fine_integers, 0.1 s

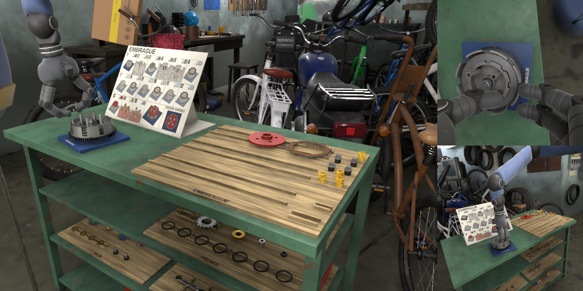R 700 182 104, 12 -9 -99, -84 53 -15, 20, tips 0 -22 158, 15 20 160, -15 21 160. Base. Camera -171 -511 403, 90 24 -37, 25 -97 0
70023,18186,10429,-14812,26888,-2161,2049,0,-2245,15845,1517,2031,15959,-1517,2076,15976,0,0,0

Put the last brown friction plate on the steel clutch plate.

70270,16613,10660,-14812,26889,-2161,3914,0,-3395,15995,1517,3331,16209,-1517,3376,16226,0,2,1
